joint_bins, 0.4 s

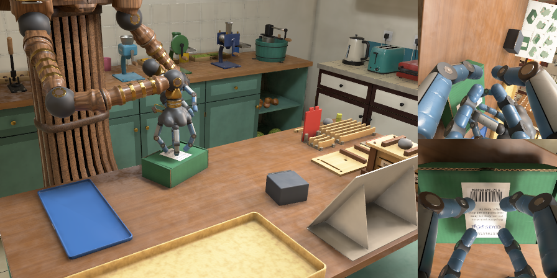R joints 24 61 -83 98 60 -98 19, 648 9 110, 3 0 -100, 64 77 2, 60, tips 0 -40 179, 40 0 179, 0 40 179, -39 0 179. L joints 79 40 -120 147 -12 -93 -77, 564 179 202, 81 6 -58, 35 74 58, 26, tips 0 23 179, 23 0 179, 0 -23 179, -23 0 179. Torso joints 369. Base. Camera 1764 -1062 807, -61 69 -39, 75 67 2

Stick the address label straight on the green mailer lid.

128 124 125 125 122 132 126 78 128 128 128 128 128 128 128 128 128 128 128 128 128 128 129 127 129 128 128 34 128 128 128 128 128 128 128 128 128 128 128 128 128 128 128 128
